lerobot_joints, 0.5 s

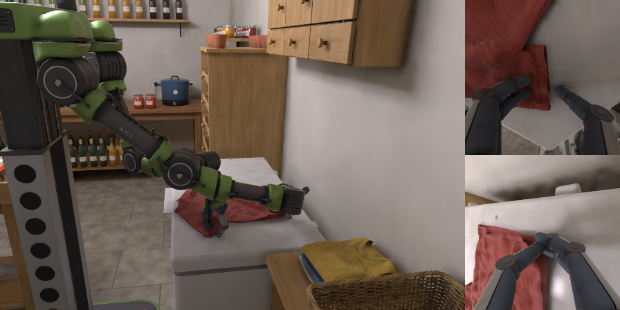R joints 6 43 36 75 -86 55, 747 -103 888, 32 55 -77, 21 -84 -50, 0, tips 0 1 144, 12 -3 145, -12 6 147. L joints -44 19 87 9 -74 163, 466 -164 870, -5 10 -99, 49 -86 -12, 37, tips 0 28 145, 12 -26 146, -12 -26 146. Torso joints 640. Base. Camera 374 -1168 1484, 14 94 -32, 99 -15 1
{"right_j1.pos": 5.9, "right_j2.pos": 42.8, "right_j3.pos": 35.6, "right_j4.pos": 74.8, "right_j5.pos": -86.3, "right_j6.pos": 55.3, "right_grip.pos": 0, "right_thumb_x.pos": 0.0, "right_thumb_y.pos": 0.7, "right_thumb_z.pos": 144.0, "right_index_x.pos": 11.5, "right_index_y.pos": -2.6, "right_index_z.pos": 145.5, "right_middle_x.pos": -11.5, "right_middle_y.pos": 6.0, "right_middle_z.pos": 146.9, "left_j1.pos": -43.9, "left_j2.pos": 19.3, "left_j3.pos": 87.1, "left_j4.pos": 9.0, "left_j5.pos": -74.1, "left_j6.pos": 163.4, "left_grip.pos": 29, "left_thumb_x.pos": 0.0, "left_thumb_y.pos": 27.5, "left_thumb_z.pos": 145.3, "left_index_x.pos": 11.5, "left_index_y.pos": -26.5, "left_index_z.pos": 146.4, "left_middle_x.pos": -11.5, "left_middle_y.pos": -26.3, "left_middle_z.pos": 146.4, "t1.pos": 639.9, "forward.pos": 0.0, "left.pos": 0.0, "turn_left.pos": 0.0}

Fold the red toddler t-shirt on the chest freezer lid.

{"right_j1.pos": 5.9, "right_j2.pos": 42.9, "right_j3.pos": 35.5, "right_j4.pos": 74.8, "right_j5.pos": -86.2, "right_j6.pos": 55.2, "right_grip.pos": 0, "right_thumb_x.pos": 0.0, "right_thumb_y.pos": 25.8, "right_thumb_z.pos": 126.7, "right_index_x.pos": 11.5, "right_index_y.pos": -21.8, "right_index_z.pos": 133.3, "right_middle_x.pos": -11.5, "right_middle_y.pos": -17.1, "right_middle_z.pos": 134.5, "left_j1.pos": -44.1, "left_j2.pos": 20.7, "left_j3.pos": 85.3, "left_j4.pos": 7.8, "left_j5.pos": -77.8, "left_j6.pos": 163.8, "left_grip.pos": 17, "left_thumb_x.pos": 0.0, "left_thumb_y.pos": 19.8, "left_thumb_z.pos": 145.1, "left_index_x.pos": 11.5, "left_index_y.pos": -17.3, "left_index_z.pos": 146.4, "left_middle_x.pos": -11.5, "left_middle_y.pos": -17.0, "left_middle_z.pos": 146.4, "t1.pos": 639.7, "forward.pos": 0.0, "left.pos": -0.1, "turn_left.pos": 0.0}
